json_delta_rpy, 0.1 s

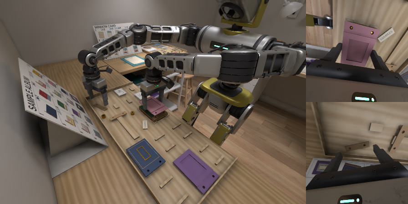R 596 -295 56, 0 0 -100, -37 93 0, 92. L 396 -105 65, 0 0 -100, 100 4 0, 84. Base. Camera 726 324 472, -49 -64 -59, -80 60 2

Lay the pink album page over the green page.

{"right": {"position": {"x": -0.1, "y": 0.4, "z": -9.0}}, "left": {"position": {"x": 0.0, "y": 0.0, "z": -5.5}, "grip": 0.73}}
